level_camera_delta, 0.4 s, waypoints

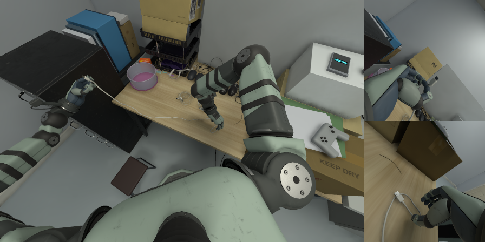R 201 636 330, 7 100 6, 71 -1 -70, 36, tips 13 17 104, 17 64 105, 3 66 105, -10 66 102. L -331 330 348, 93 -30 21, 22 1 -98, 0, tips 14 -32 91, 16 -42 92, 5 -38 53, -8 -36 47. Camera 1442, 0 88 48, 100 0 0

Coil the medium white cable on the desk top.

R497500502500396501504t499496500i500501500m500500500r500500500 L506491526500496503501t503484490i503513490r500501501
